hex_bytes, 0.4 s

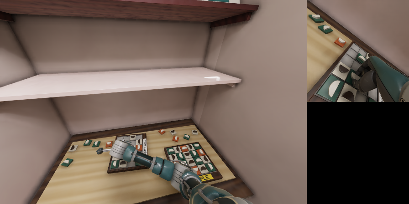R -197 639 422, -1 100 0, -12 -1 99, 6, tips 15 31 124, 16 59 125, 7 45 63, -10 42 56, -22 42 51. Base. Camera 693, 0 49 87, 100 0 0

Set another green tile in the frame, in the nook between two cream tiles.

7FB8007E5800800800ED17E875482B7E68A6833800800800800800800800800800800800800
